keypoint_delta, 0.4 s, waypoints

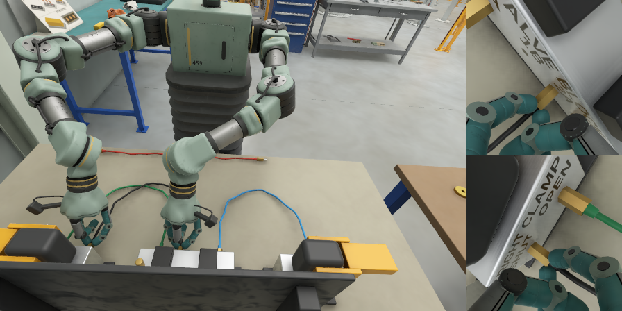R -316 571 258, -2 89 -46, 4 46 89, 20, tips 0 28 102, 9 8 145, -9 10 145. L -93 570 256, -5 90 -44, -9 -44 -89, 21, tips 0 -28 102, 10 -11 145, -9 -9 145. Base. Camera 1484, 5 69 72, 100 -7 0

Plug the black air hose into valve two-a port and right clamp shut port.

R499507510500507513499490480t500500500i487492492m514490492 L499506510503508515500491479t500500499i487510492m514508492 B501500500
